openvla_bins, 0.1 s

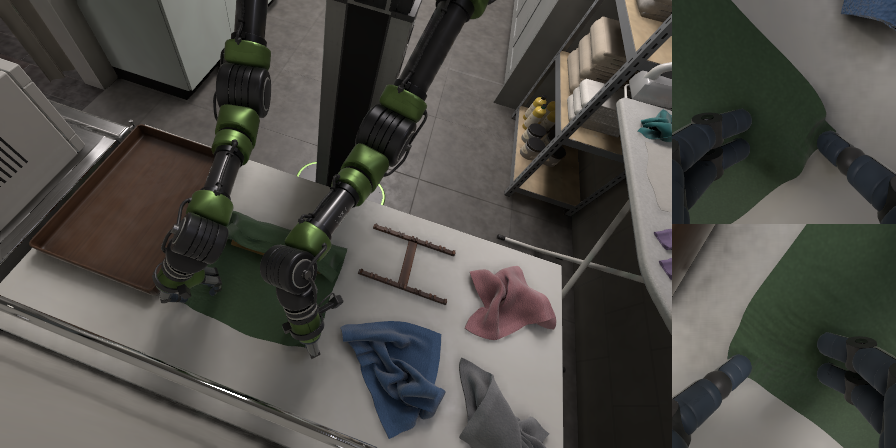R -318 157 748, -8 48 88, 90 -35 27, 46, tips 0 -32 145, 12 31 147, -12 31 146. L -73 238 728, -10 47 88, 44 81 -38, 46, tips 0 32 145, 12 -31 147, -12 -31 147. Base. Camera 1628, 9 -48 -87

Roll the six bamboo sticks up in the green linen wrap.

129 129 129 128 128 128 92 128 128 128 128 128 128 128 128 128 128 128 129 128 128 128 93 128 128 128 128 128 128 128 128 128 128 128 128
